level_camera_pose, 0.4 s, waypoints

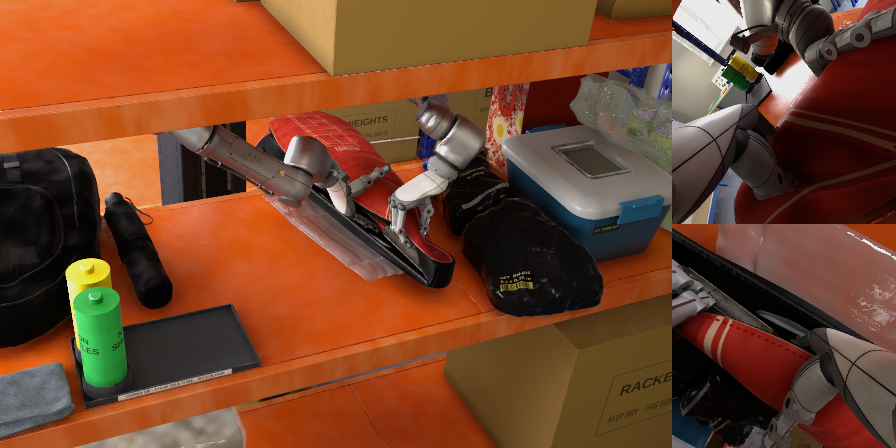R 155 973 1592, 87 12 48, -10 99 -7, 104, tips 8 -14 132, 26 132 126, 5 133 133, -13 134 123. L 199 978 1442, 5 98 -17, 93 2 37, 14, tips 14 -22 134, 24 -53 134, 7 -50 135, -12 -58 131. Base. Camera 1064, 3 55 83, 100 -5 0
R539743648587512548490599493104t500500500i500500500m500500500r500500500 L550744610505598483593502537014t500500500i500500500m500500500r500500500 B500500500

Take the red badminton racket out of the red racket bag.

R537742648586502552498600499104i502509494m499522487r496515490 L550746611503598482593504537008t500495499i500501500m500501499r500501500
